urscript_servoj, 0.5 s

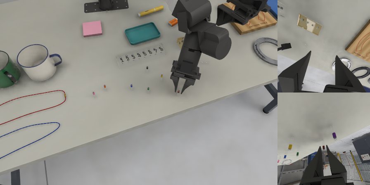R joints 28 52 53 53 120 51, 565 -92 33, 53 -29 -80, 48 88 -1, 16. L joints 27 23 75 79 91 54, 366 107 127, 6 0 -100, -44 90 -3, 75. Camera 895 -267 607, -51 6 -86, 15 99 -1
servoj([0.4948, 0.9042, 0.9245, 0.9271, 2.1030, 0.8839]) # right
rq_move(199) # right
servoj([0.4765, 0.3972, 1.3152, 1.3759, 1.5959, 0.9344]) # left
rq_move(0) # left

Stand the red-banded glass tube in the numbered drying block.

servoj([0.4947, 0.8973, 0.9246, 0.9309, 2.1030, 0.8839]) # right
rq_move(244) # right
